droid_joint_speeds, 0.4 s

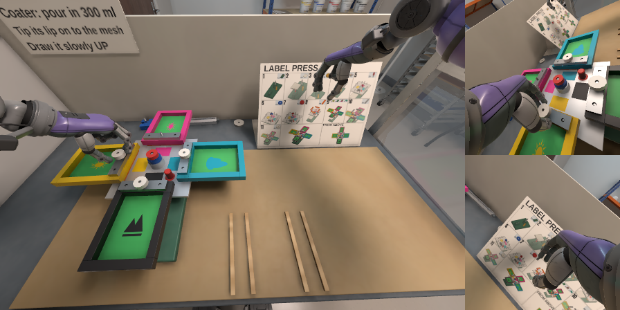R joints 143 58 -111 86 94 -54 14, 618 -304 229, 0 0 -100, 97 25 0, 39, tips 15 20 124, 24 73 125, 6 74 125, -10 40 66. L joints 139 84 -111 117 98 -52 -11, 458 291 154, -1 1 -100, -75 66 1, 31, tips 15 -24 124, 23 -70 125, 6 -69 125, -10 -40 63. Torso joints 389. Base. Head -3 50. Camera 177 -3 464, 65 -3 -76, -4 -100 0

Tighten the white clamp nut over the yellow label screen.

[-0.03, 0.01, 0.04, 0.00, -0.02, -0.02, 0.00, 0.59, 0.000, 0.000, 0.000, 0.000, 0.000, 0.000, 0.000, 0.000, 0.000, 0.000, 0.000, 0.000, -0.03, -0.09, 0.03, 0.55, -1.45, -0.58, 2.70, 0.68, 0.000, 0.000, 0.000, 0.000, 0.000, 0.000, 0.000, 0.000, 0.000, 0.000, 0.001, 0.006, 0.000, 0.000, 0.000, 0.000, 0.00, 0.00]
